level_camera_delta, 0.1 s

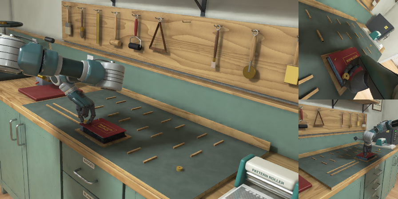R -248 542 1318, 2 100 0, 96 -2 -26, 15, tips 16 33 124, 24 63 125, 6 62 126, -10 43 56, -22 42 51. Base. Camera 612, 2 31 95, 100 -6 0

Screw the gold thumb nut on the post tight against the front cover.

R500499500500497500502t500498500i500502500m500502500r500500500l500500500 B500500500
